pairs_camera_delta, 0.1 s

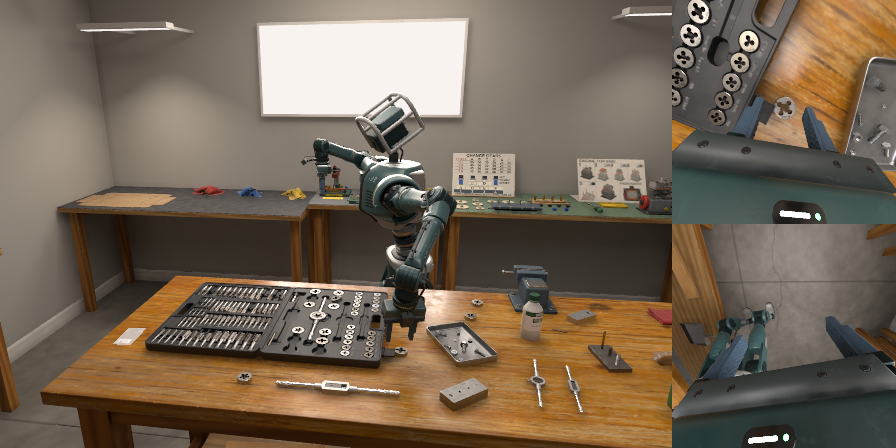R -66 -166 2314, 1 96 29, -7 -28 96, 110. L 179 315 1360, -4 84 55, 99 -4 13, 54. Base. Camera 756, -1 -96 -29

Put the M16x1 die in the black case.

R: position x=+0 y=+0 z=+0 | L: position x=-2 y=-3 z=-1 rotation rx=-1.5 ry=+9.2 rz=+2.6
